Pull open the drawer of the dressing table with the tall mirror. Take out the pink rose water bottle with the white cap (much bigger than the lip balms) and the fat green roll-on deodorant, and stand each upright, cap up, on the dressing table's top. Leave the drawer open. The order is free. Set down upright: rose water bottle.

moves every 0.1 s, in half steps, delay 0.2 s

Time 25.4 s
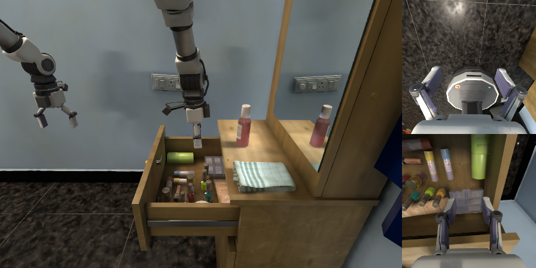C529 R500600415505600506499494600048e485479370 L377593425500600499600500500096e360484370

R471522502515494524500
R475520502514496521500
R480516505512496517500
R486508503508498510500
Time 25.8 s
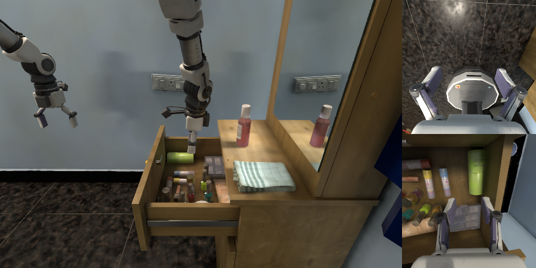C529 R495605415487598516498484599048e488483369 L377593425500600500600500500096e360484370

hold
R495498498503500501500
hold
hold
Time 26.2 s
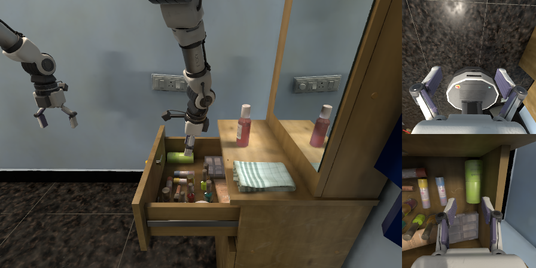C529 R492608416480596521498478598048e488487368 L377593425500600499600500500096e360484370

R494516502
R491534505
R489542504
R491534505
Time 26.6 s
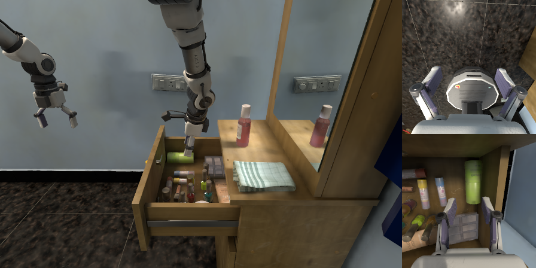C529 R492609417479595522498477597048e488488368 L377593425500600500600500500096e360484370

R494528502
R497522497
R500512487
R500504475500502500500
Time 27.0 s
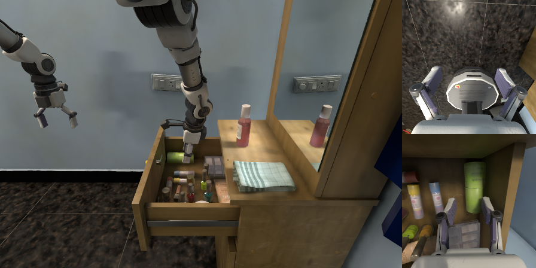C529 R491617418479596521498478598048e485498367 L377593425500600500600500500096e360484370

R499504466
R500508464
R500508464
R498510465
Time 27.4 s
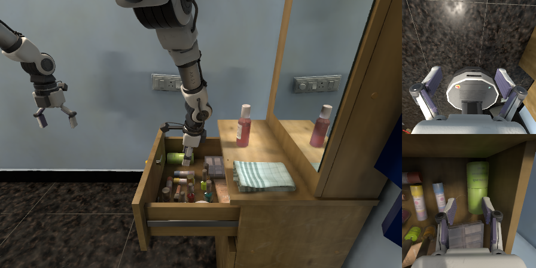C529 R491617415480595523499477597049e486497367 L377593425500600500600500500096e359484370

R498512465
R499508466
R500498475
R500484489
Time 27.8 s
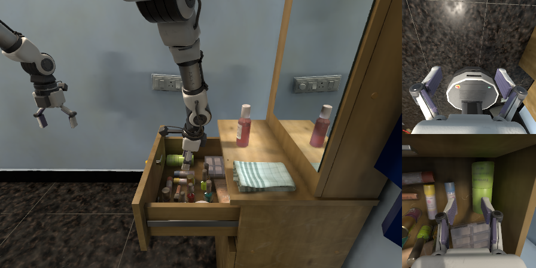C529 R491618410480595523499476597048e487495367 L377593425500600500600500500096e360484370

R504478511
R509478531498500501503
R511484543
R511490543
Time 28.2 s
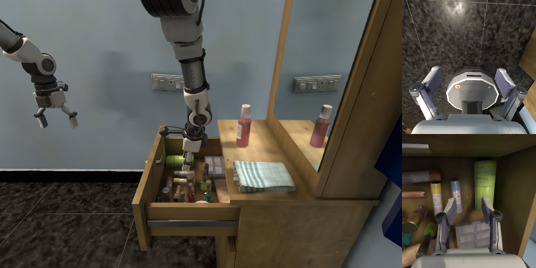C529 R491617408479595522499477597048e489492367 L377593425500600499600500500096e360484370

R505494528
hold
hold
hold
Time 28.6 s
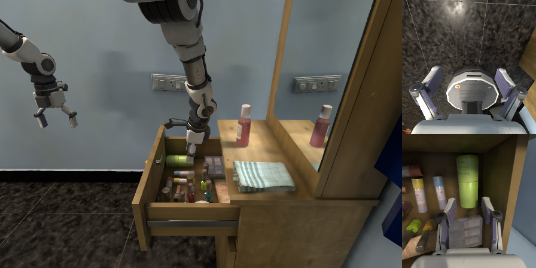C529 R493615416479595521499478598048e488495367 L377593425500600499600500500096e360484370

hold
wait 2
R496510499
R494522502
R492528503
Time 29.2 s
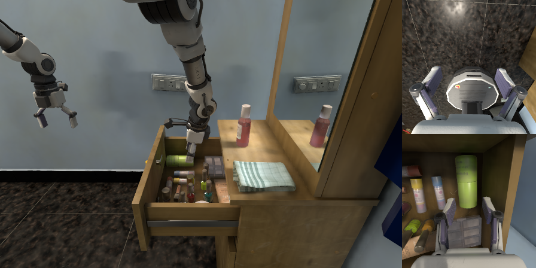C529 R493615417479595521499478598051e488495367 L377593425500600499600500500096e360484370

R493526505
R494522502
R496518499
R496510499
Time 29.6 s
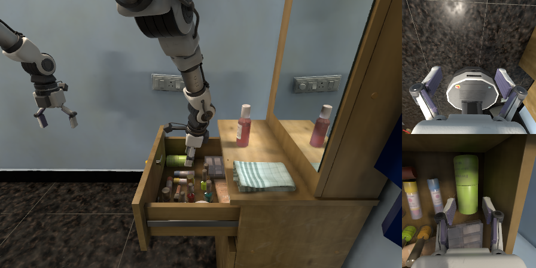C529 R492620418479595521499478598051e485502366 L377593425500600499600500500096e360484370

R496504499
R497500499
hold
hold
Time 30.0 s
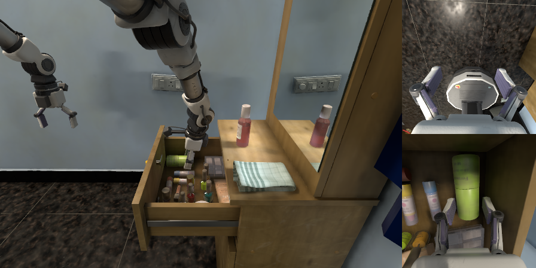C529 R492623418479595521499478598051e484506365 L377593425500600500600500500096e360484370

R499496498502500499460
R499496498500500500460
R499496496500500500460
R499496496500500500460
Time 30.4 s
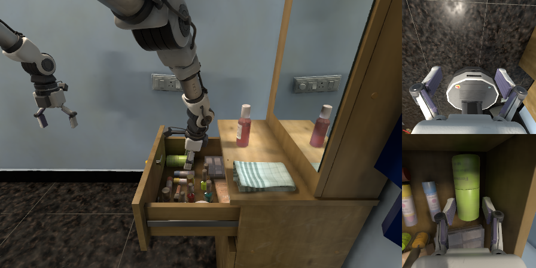C529 R492623418479595522499478597051e484507365 L377593425500600499600500500096e360484370

hold
hold
R500478494
R503458490
R505440490
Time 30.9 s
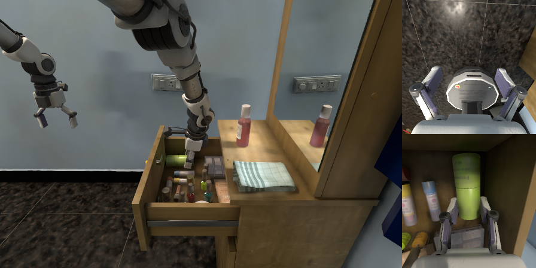C529 R492623418479595521499478598039e484507365 L377593425500600499600500500096e360484370

R507438489
R507444489
R503456490
R502474493
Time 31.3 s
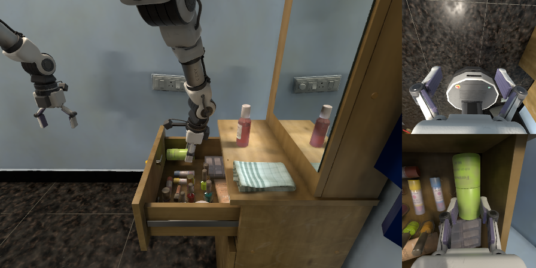C529 R493614417479595522499477597039e487494367 L377593425500600499600500500096e360484370

hold
hold
hold
R506484494495500493500
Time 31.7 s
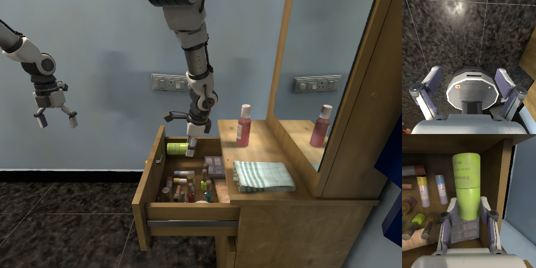C529 R494608416479595521499478598039e490488368 L377593425500600499600500500096e360484370

R518472490491500486500
R525460493489500481500
R529454498488500477500
R530450507487502475500
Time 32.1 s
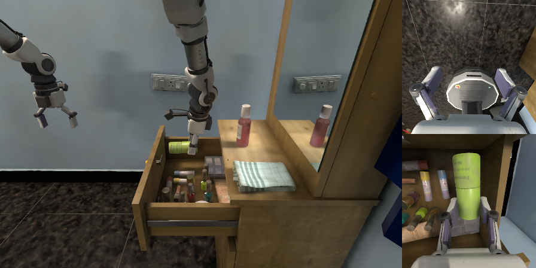C529 R496606415483597519498481598039e490485368 L377593425500600499600500500096e360484370

R531450515490502472500
R532446519491502467500
R531442521489502463500
R530440519491502461500
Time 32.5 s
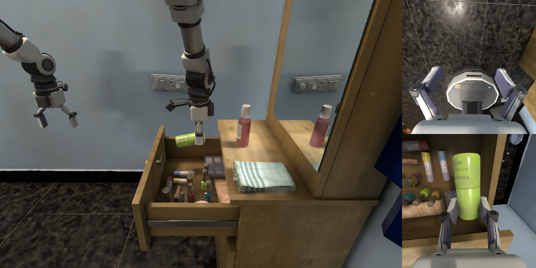C529 R503596417502599510496490599039e488477369 L377593425500600499600500500096e360484370

R529440517492502458500
R530442513494502458500
R529446509496504457500
R529450505497504456500
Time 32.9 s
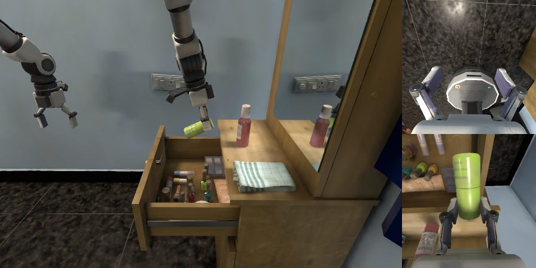C529 R508586420525597504495497600039e483471371 L377593425500600499600500500096e360484370

R529450503497502456500
R526450502497502456500
R523450498499502456500
R524454496501502455500
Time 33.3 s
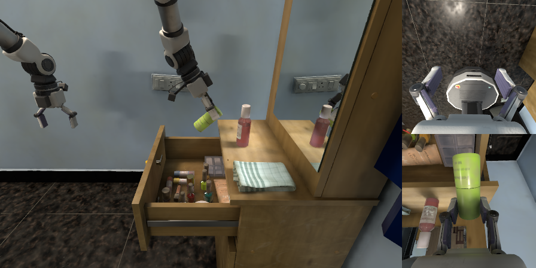C529 R515577422551586501497500600039e477468372 L377593425500600499600500500096e360484370

R523460494501502455500
R527468493500502458500
R530474494500502458500
R532484493502502457500
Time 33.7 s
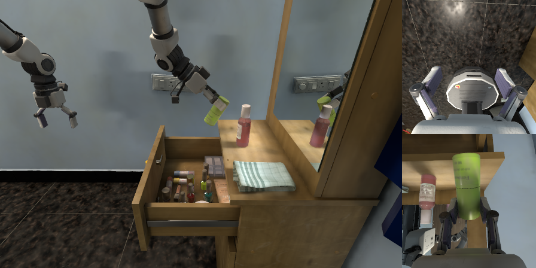C529 R520568422574567501498501600039e472469373 L377593425500600499600500500096e360484370

R534494494502502457500
R535502492502500457500
R533508491501500460500
R522516490501500468500
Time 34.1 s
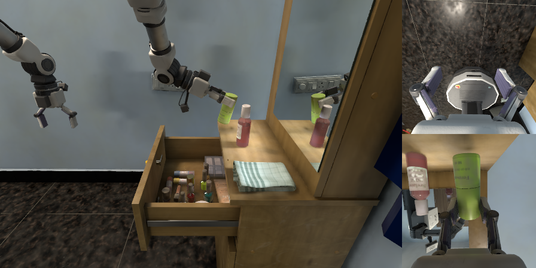C529 R528565422592540499500501600039e470479374 L377593425500600500600500500096e360484370

R513524489501500478500
R506526492
R501524496
hold
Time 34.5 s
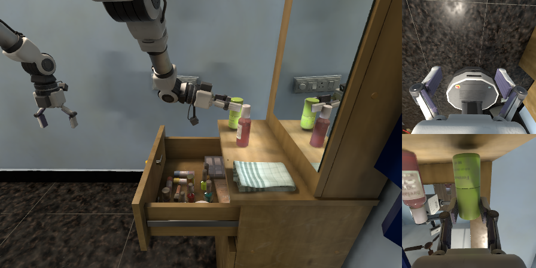C529 R532569420598522499501500600039e470494372 L377593425500600500600500500096e360484370

R497504497
hold
R499502496498500501500
hold
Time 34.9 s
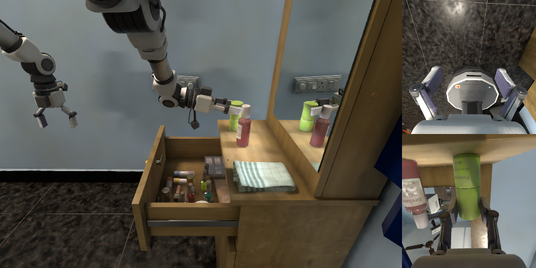C529 R532572420598520500501499600039e470500371 L377593425500600500600500500096e360484370

hold
R499504496499500503525
hold
hold
hold
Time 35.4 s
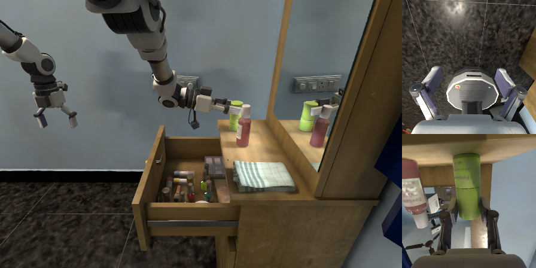C529 R532572420598520499501500600042e470500371 L377593425500600500600500500096e360484370

R486488496
R463482496
R440472498
R425460499
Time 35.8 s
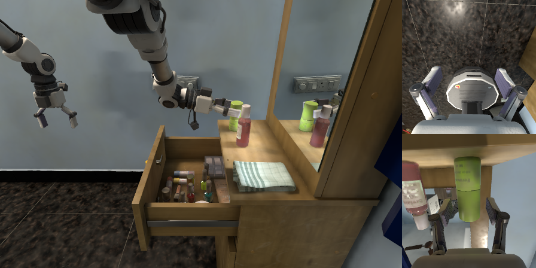C529 R532572420598521499501500600064e469499371 L377593425500600499600500500096e360484370

R421446498
R427436496
R439436496
R454448497
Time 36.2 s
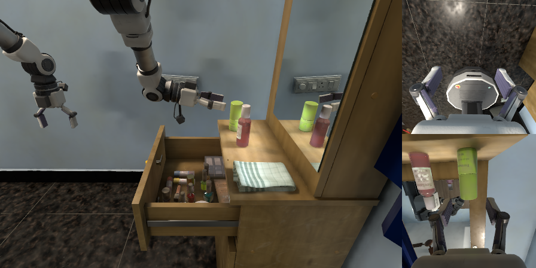C529 R518565420598521500500500600064e461489374 L377593425500600499600500500096e360484370

R471464497
hold
hold
R497498499
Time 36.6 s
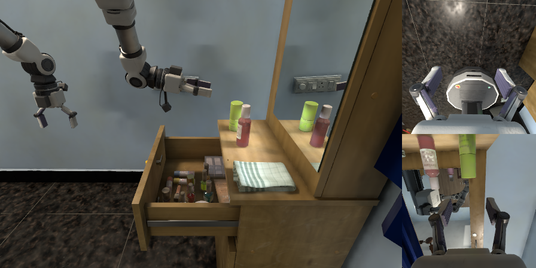C529 R508555420598521500500500600064e455478375 L377593425500600499600500500096e360484370

hold
hold
hold
hold
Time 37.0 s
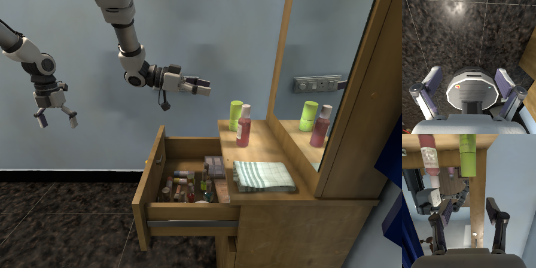C529 R508555420598521499501500600064e455478375 L377593425500600499600500500096e360484370

hold
hold
hold
hold
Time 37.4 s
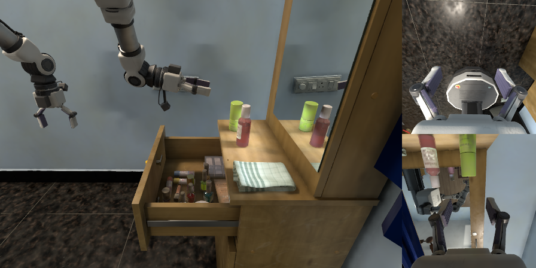C529 R508555420598521499501500600064e455478375 L377593425500600499600500500096e360484370

hold
hold
hold
hold
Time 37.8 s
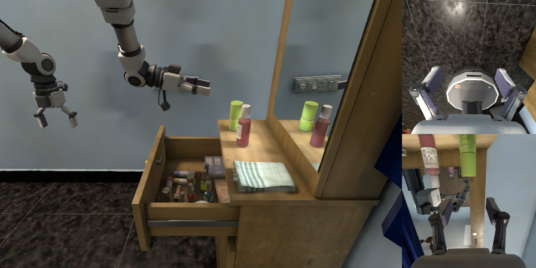C529 R508555420598521499501500600064e455478375 L377593425500600499600500500096e360484370

done
